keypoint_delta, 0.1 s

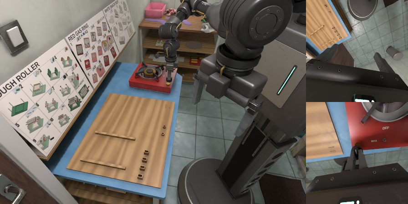R 103 649 916, 0 100 0, 14 0 99, 11. L 144 292 274, 0 100 0, 61 0 -79, 110. Base. Camera 779, 0 69 73, 100 0 0

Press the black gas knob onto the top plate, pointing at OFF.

R506501549500501513500500491 L500500499 B500500500
